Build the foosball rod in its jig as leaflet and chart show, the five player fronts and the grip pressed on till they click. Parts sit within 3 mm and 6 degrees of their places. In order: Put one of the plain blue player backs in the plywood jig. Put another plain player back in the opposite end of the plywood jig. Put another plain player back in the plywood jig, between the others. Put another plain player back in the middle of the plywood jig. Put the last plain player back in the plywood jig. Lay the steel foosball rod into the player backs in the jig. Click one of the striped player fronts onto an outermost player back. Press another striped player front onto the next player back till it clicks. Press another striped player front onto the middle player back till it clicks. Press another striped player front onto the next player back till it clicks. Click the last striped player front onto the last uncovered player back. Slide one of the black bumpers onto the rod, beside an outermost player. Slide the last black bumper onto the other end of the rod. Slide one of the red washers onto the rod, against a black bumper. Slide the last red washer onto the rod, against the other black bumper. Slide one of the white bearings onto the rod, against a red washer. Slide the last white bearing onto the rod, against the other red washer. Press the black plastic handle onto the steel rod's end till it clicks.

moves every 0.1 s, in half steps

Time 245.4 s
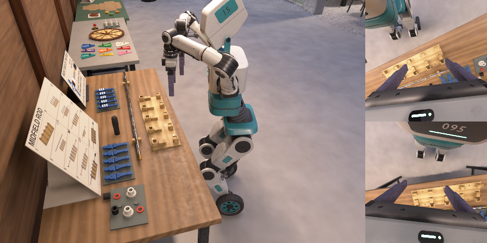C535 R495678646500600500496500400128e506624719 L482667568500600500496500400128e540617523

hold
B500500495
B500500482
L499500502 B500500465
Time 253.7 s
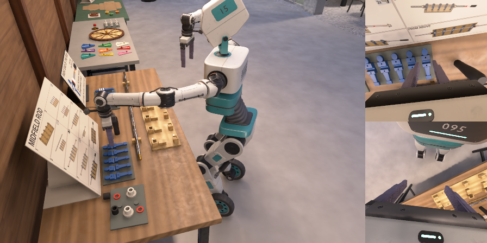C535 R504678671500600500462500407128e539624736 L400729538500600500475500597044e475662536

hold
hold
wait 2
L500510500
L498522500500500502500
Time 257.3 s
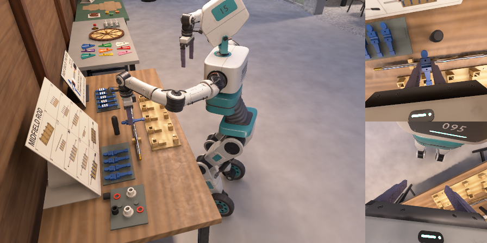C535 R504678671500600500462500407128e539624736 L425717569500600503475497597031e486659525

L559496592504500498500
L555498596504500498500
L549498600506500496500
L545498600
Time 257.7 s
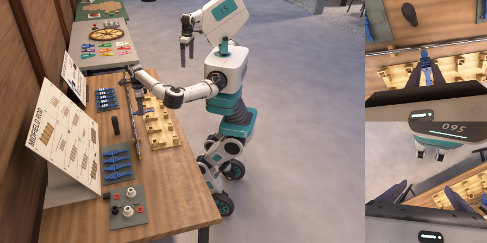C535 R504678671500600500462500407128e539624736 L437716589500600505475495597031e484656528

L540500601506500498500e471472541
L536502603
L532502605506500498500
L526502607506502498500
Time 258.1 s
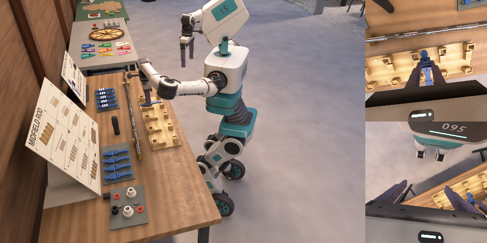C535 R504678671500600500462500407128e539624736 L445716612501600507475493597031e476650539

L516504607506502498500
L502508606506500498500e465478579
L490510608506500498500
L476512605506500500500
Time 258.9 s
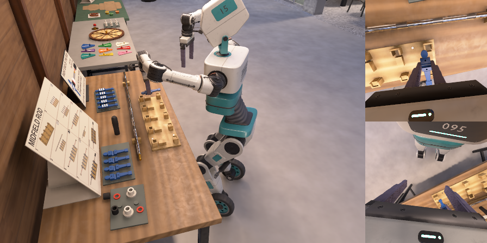C535 R504678671500600500462500407128e539624736 L439722656504599514475488596031e463648577

L487538524
L494526506
L498508500502500500500
hold
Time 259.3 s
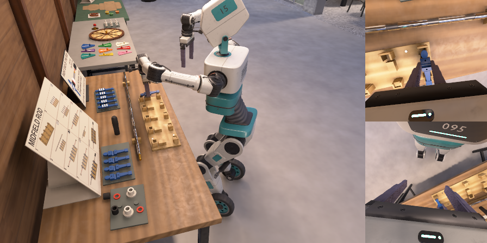C535 R504678671500600500462500407128e539624736 L437728659503599515475486596031e462651579

hold
hold
L498500500
hold
hold
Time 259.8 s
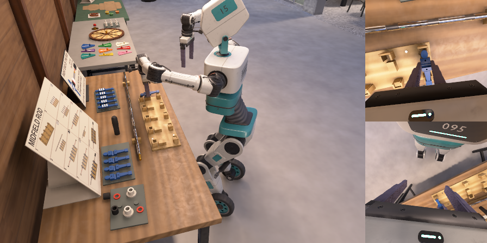C535 R504678671500600500462500407128e539624736 L437728659503599515475486596031e462651579

hold
L498502502500498500500
L498506504
L498510502
L498510500
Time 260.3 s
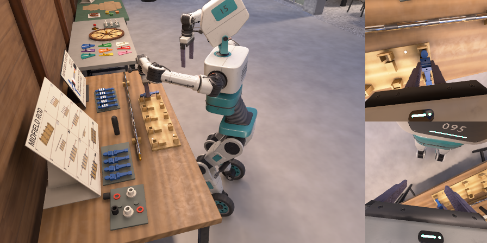C535 R504678671500600500462500407128e539624736 L437729659503599515475486596031e461652580

L500510500
L500508500
L498506500
L496506498498500500500
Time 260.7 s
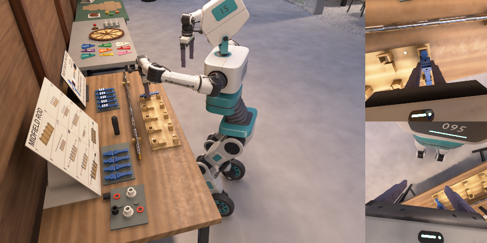C535 R504678671500600500462500407128e539624736 L436730660502599515475486596031e461652579

L496508498498500506500
L498510496496498510500
L500508494498498508500
L502506492498500502500
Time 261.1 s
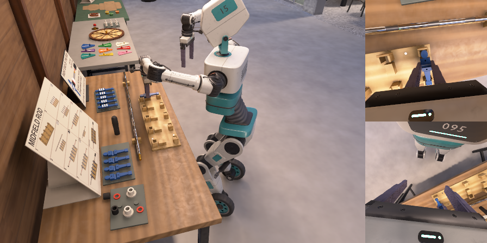C535 R504678671500600500462500407128e539624736 L436730659495599514475485596031e462651579

L502508494492500496500
L502510496484498493500
L500508500480500495500
L500506500482500497500
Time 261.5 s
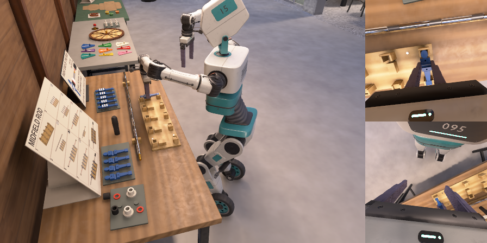C535 R504678671500600500462500408128e539624736 L436732659499600502474498597031e462651586

L500506500490500498500
hold
hold
L500504500500500500513
hold
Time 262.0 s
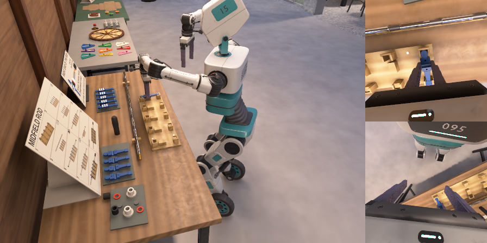C535 R504678671500600500462500407128e539624736 L436732659500600500474500597031e462651589

hold
hold
hold
hold
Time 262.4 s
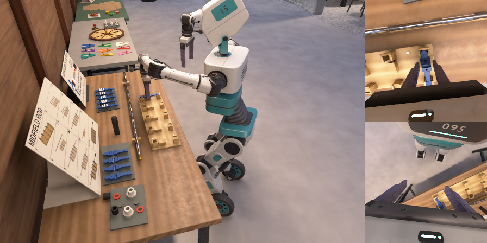C535 R504678671500600500462500407128e539624736 L436732659500600500474500597044e462651589

L500468500
L500438500
L500430500
L502440500
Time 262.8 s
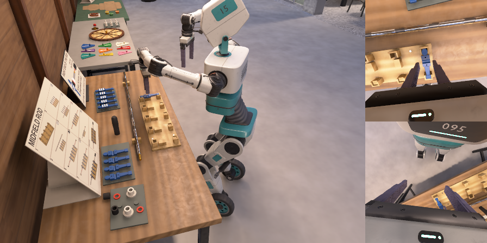C535 R504678671500600500462500407128e539624736 L436720659499600500474500597044e463647589

L502466500
L500490500
hold
L500500500
B499500501
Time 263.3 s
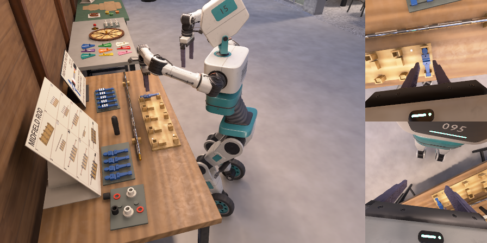C535 R504678671500600500462500407128e539624736 L437717659500600500474500597044e464645589

B495500510
B488500525
B481499541
L500498496 B474499554
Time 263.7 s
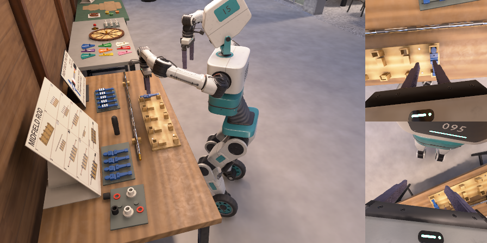C535 R506678665500600500469500405128e536624732 L440718647500600499467500595044e472645580

R500500498 B470498562
L500500498 B469498564
B471498561
B475499553
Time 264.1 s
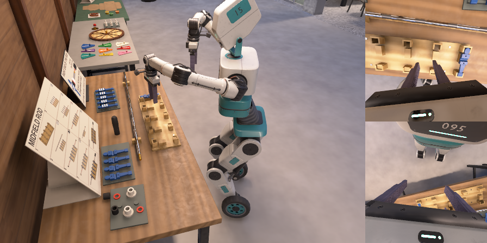C535 R514678647500600500487500401128e530624720 L452717618500600500450500587044e497645558

B482499540
B490500523
L499500504 B499500508
R499500504 B511500505
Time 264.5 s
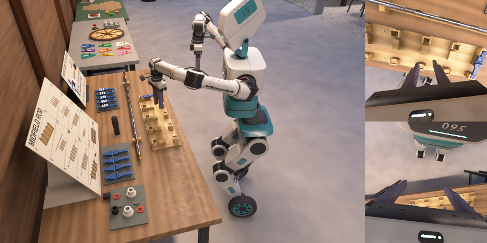C535 R518678641500600500496500400128e528624714 L459717606500600500443500582044e508645550

B525500511
L496504500 B538501519
B549501524
R497502497 L499502497 B556501528
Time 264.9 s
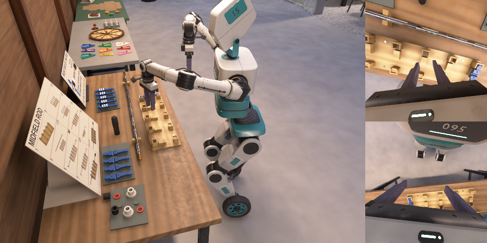C535 R502678638500600500501500400128e509624711 L445717600500600500439500579044e497645546

B559502529
Le502494501 B558502529
B554501527
B547501524
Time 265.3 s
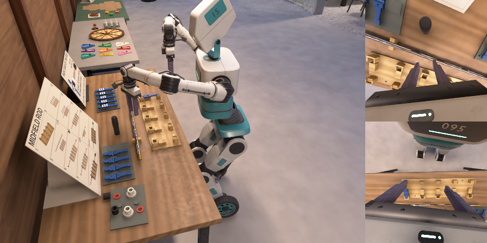C535 R475678629500600500510500400128e476624703 L422717587500600500432500573044e479644538

B536501519
R502498501 L502500501 B523501512
B510500505
hold
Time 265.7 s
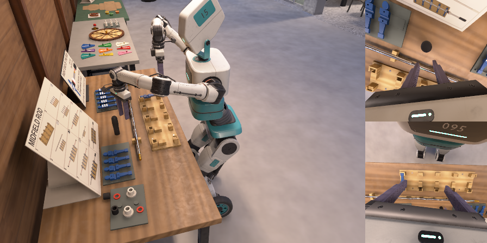C535 R464678625500600500514500401128e461624699 L412718580500600500429500571044e471644534

hold
hold
hold
hold
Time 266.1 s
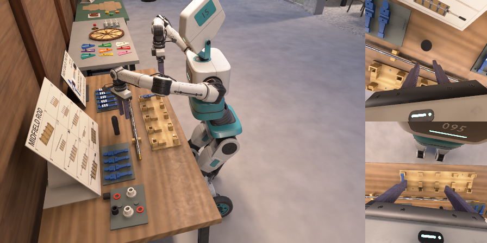C535 R465678625500600500514500401128e462624699 L413718581500600500429500571044e471644534

hold
L513502472500504500500
L526504440500510500500
L532504419500514500500
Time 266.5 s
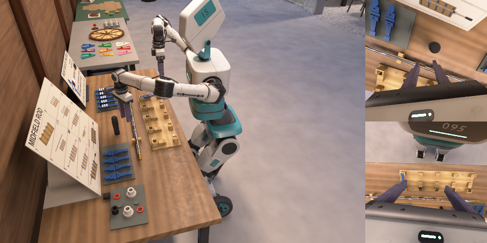C535 R464678625500600500514500401128e462624699 L416718572500600500433500574044e474644528

L536502409500516500500
L532504404500516500500
L527504401501518498500
L521504400499518497500
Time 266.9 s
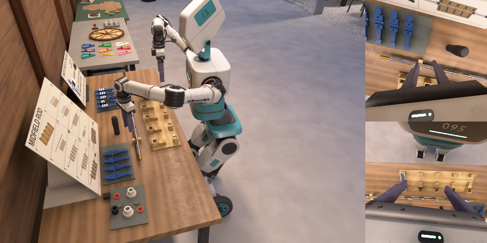C535 R464678625500600500514500401128e462624699 L423719550500600500443500582044e486647512

L514504398498516499500e544512457
L508506397498516499500e538510465
L504504396498516499500
L498504397500516500500
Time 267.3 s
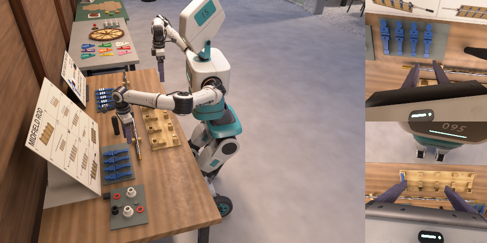C535 R464678625500600500514500401128e462624699 L424720528500600500454500589044e495650504

L493506399500516500500
L487504400498514499500
L482504401498514499500
L476504400499514502500
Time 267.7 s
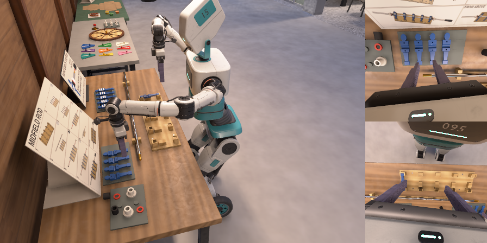C535 R464678625500600500514500401128e462624699 L421721505500600501464500593044e496654501

L472506402499514502500
L470510408497514501500
L471520418497512501500
L479534447497508501500
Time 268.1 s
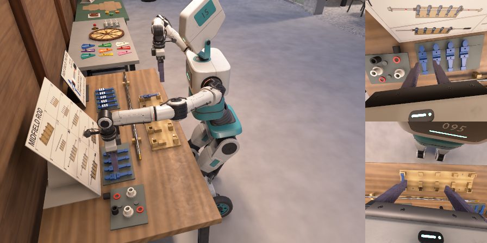C535 R464678625500600500514500401128e462624699 L416724486501600501473500596044e489658506

L489542476
L494526494499502502500
L498508499
hold
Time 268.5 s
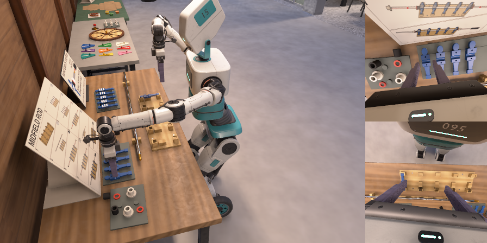C535 R464678625500600500514500401128e462624699 L415729484500600500475500597044e486661507

hold
hold
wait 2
L496512500
L494524498
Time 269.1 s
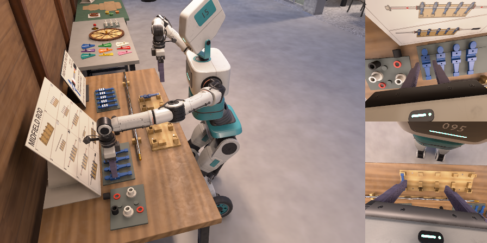C535 R464678625500600500514500401128e462624699 L414731484500600500475500597044e486662507

L496530500
L497528501
L499524502
L500518500
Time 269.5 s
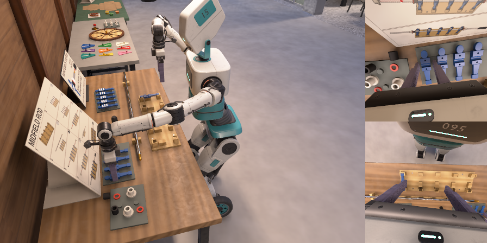C535 R464678625500600500514500401128e462624699 L414737484500600500475500597044e485665507

L501512498
hold
L500502500
L500500500499500502460
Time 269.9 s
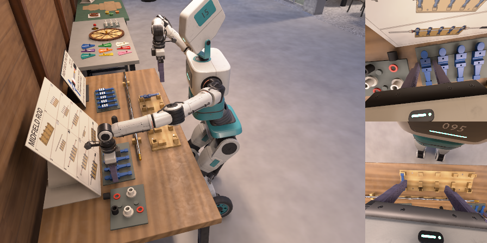C535 R464678625500600500514500401128e462624699 L414738484500600500475500597044e485665507

L500500500500500500460
L500500500500500500460
hold
L500500500500500500460
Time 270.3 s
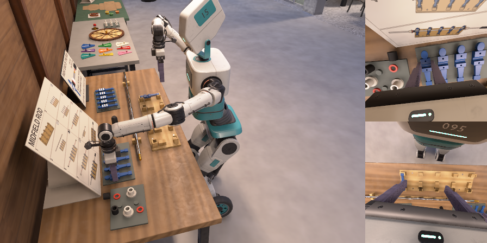C535 R464678625500600500514500401128e462624699 L414738484500600500475500597031e486665507

hold
hold
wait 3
L500466500
L503432502
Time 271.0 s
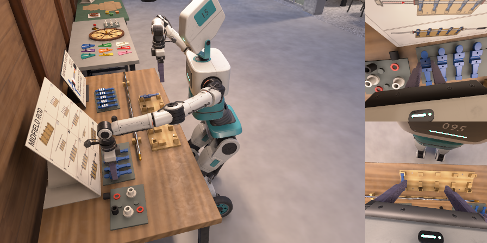C535 R464678625500600500514500401128e462624699 L414733484500600500475500597031e486664507

L517418518e521450489
L533428537501500498500e544452476
L553458559506500499500
L567488573508500498500
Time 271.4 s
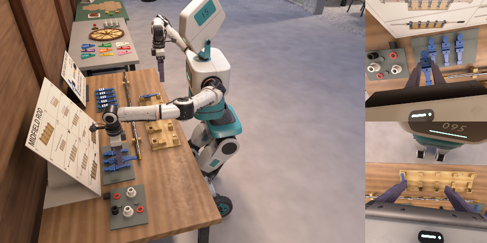C535 R464678625500600500514500401128e462624699 L423721494499600501475499597031e496655501

L575502580509500496500
L575502583508500495500
L574502585507500497500
L573504584508500498500
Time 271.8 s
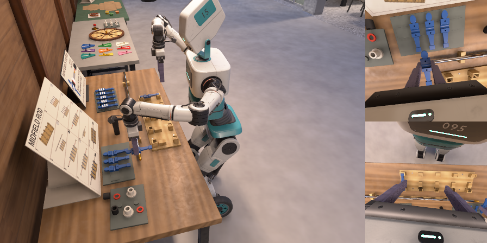C535 R464678625500600500514500401128e462624699 L439721512500600505475495597031e511657494

L573504584509500496500
L573502584509500496500e541506488
L574502582509500496500
L574504582509500496500
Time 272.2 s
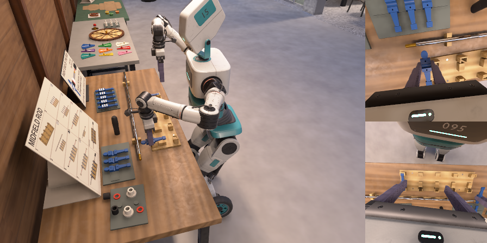C535 R464678625500600500514500401128e462624699 L455722530502599511475490596031e521659490

L570508580507500497500
L562514570507500497500
L541528547
L519536522
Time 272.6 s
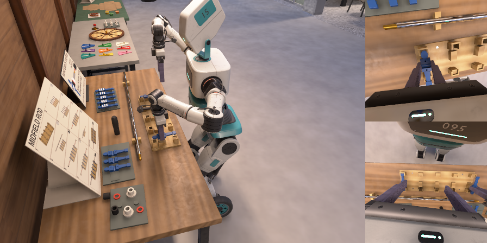C535 R464678625500600500514500401128e462624699 L467726543503599514475487596031e525662489

L506526506
hold
hold
hold
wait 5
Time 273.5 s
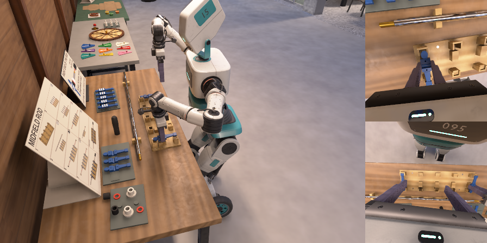C535 R464678625500600500514500401128e462624699 L467728543503599515475487596031e525663489

L502506501
L502510501503502499500
L501512498
L500510500
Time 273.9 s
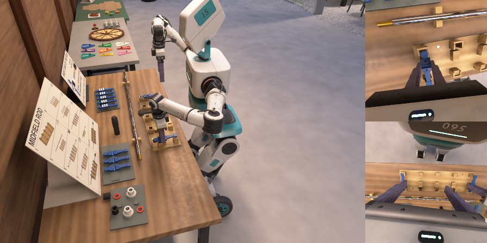C535 R464678625500600500514500401128e462624699 L467730543503599516476485596031e526663489

L498506499499498502500
L496506500499498502500
L497508498498498506500
L499508497496498510500
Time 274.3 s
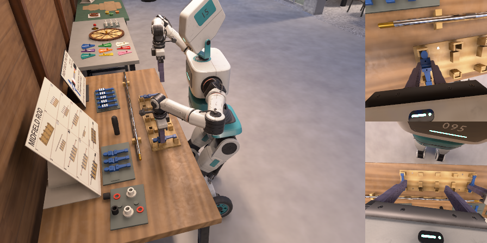C535 R464678625500600500514500401128e462624699 L466731543498599515475485596031e527664488

L500506496
L502504494497500501500
L503506495492500497500
L502508497486500496500
